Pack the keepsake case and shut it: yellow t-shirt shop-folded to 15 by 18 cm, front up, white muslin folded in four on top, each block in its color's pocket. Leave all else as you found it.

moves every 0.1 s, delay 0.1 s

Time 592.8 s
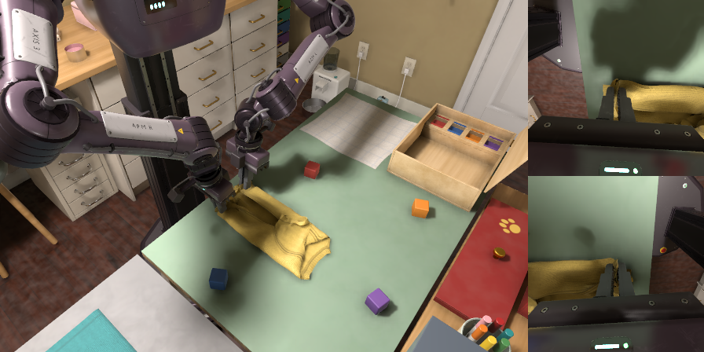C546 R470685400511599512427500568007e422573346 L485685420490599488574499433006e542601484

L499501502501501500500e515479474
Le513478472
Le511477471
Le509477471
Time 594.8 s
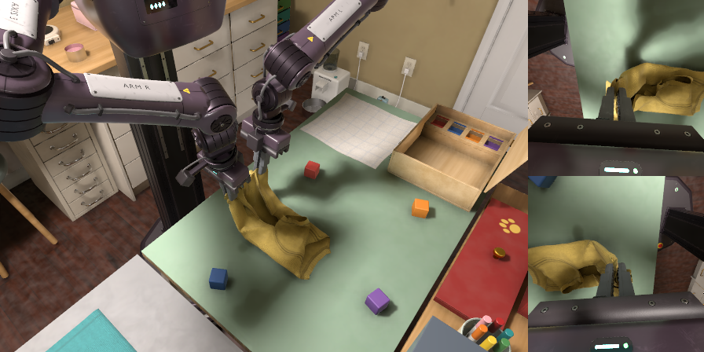C546 R480661390506599514427494568007e422558342 L496661410486599493573506432006e557570462

R515493486501500501500 L516493486501500501500
R514496486 L517496486501500500500
R515497486500500501500 L517498485501500500500
R516497485500500502500e512496504 L517498484501500501500
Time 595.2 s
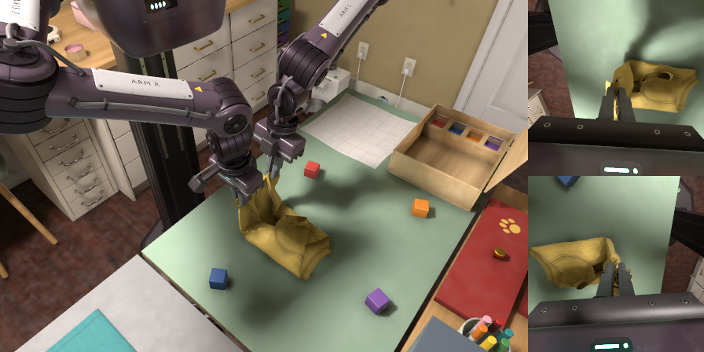C546 R486658383504599515427493568007e425555342 L504658403486599495573507432006e558566461

R516498484e512495504 L518498484501500501500
R516499484500500501500e513497505 L519498484501500500500
R516499485501500501500e511500505 L518498484501500500500
R516498486e514498506 L516499484501500501500
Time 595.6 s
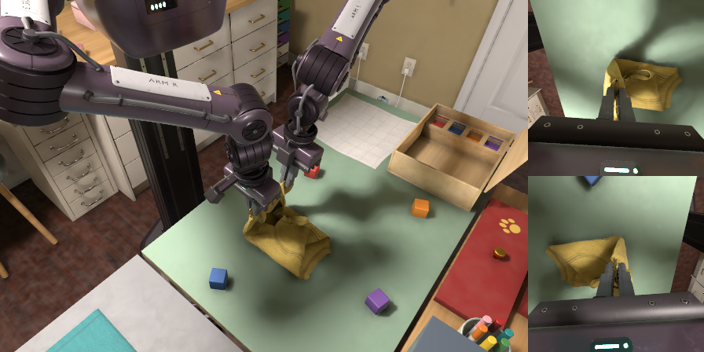C546 R494658376502599516427491568007e430554344 L512657395484599497573509433006e557565459

R514501486500500501500e512502506 L516501486501500501500
R514502486500500501500e514503507 L516502486
R514506487501500501500e514506508 L516506487501500500500
R515509487e517505510 L516509486501500501500
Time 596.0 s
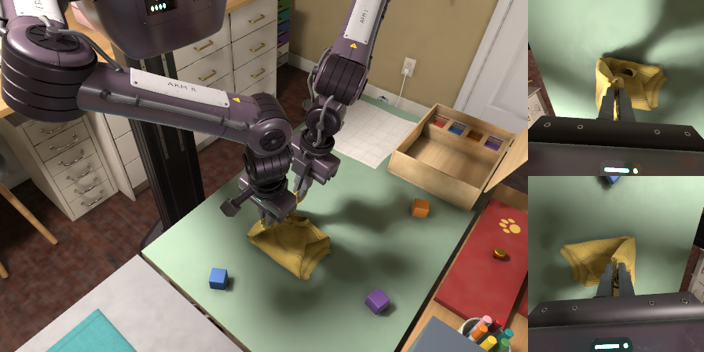C546 R501658369500599517427489567007e435554346 L519658388483598498573511433006e556564455

R513514488501500501500 L514514487
R512514488 L514514487
R510515490 L512515490501500501500
R508514492500500501500 L509514492
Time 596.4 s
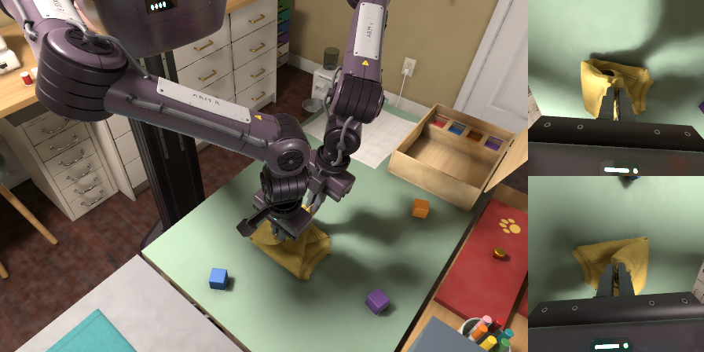C546 R507665364499598519427487567007e442557351 L526665382481598499573513433006e553566450

R506514494501500501500 L507515494
R505515496 L506515495501500500500
R504516496500500500500 L504516496
R502517496500500501500 L504517497501500501500
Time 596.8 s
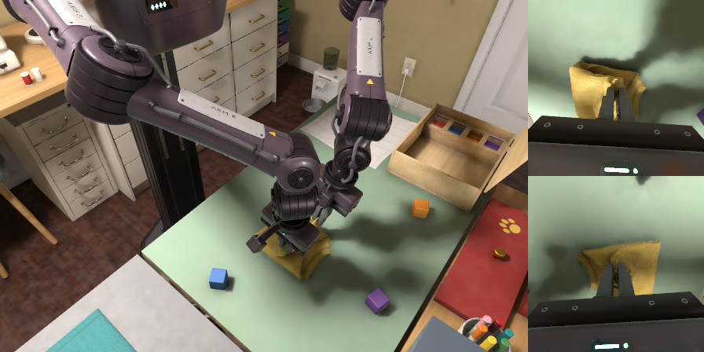C546 R510672361498598520427485567007e447562355 L529672379480598501572515433006e549569445

R502517497 L503517497
R502516498501500501500 L502516498
R501512499 L502512499
R500507499 L501508500501500500500
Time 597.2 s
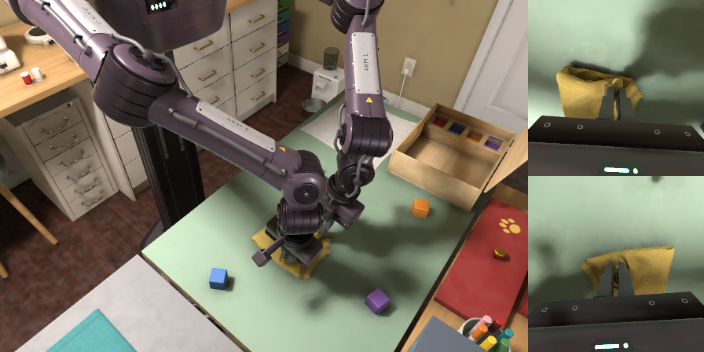C546 R512679359496598521428483567007e453569362 L531679378479598502572517433006e545573441

R498504500 L500504500
L499501500500500500500
R498500501
hold
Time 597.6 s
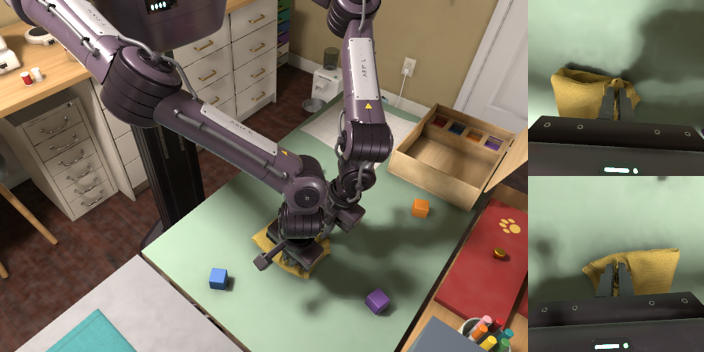C546 R512681359497598521428483567007e454571364 L531681377479598502572517433006e543574440

hold
hold
R497499501
R495499501 L499498502
hold
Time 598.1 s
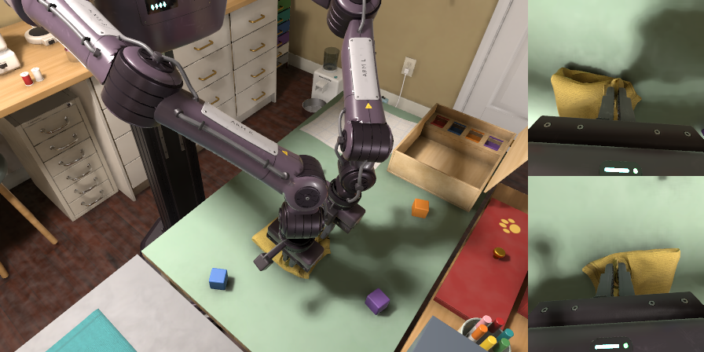C546 R512681359497598521428483567007e454571364 L531681377479598502572517433006e543574440

L499499501
hold
hold
R497499501500500500511 L499499502500500500512
